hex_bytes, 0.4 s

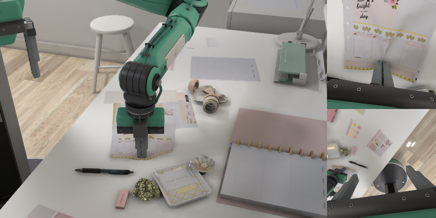R -264 293 543, 0 100 0, -88 0 -48, 110. L -55 625 764, -1 100 0, 100 1 0, 2. Camera 638, 0 54 84, 100 0 0

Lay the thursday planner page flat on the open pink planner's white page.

8007FF8008008008000008007FF781800800800F9E
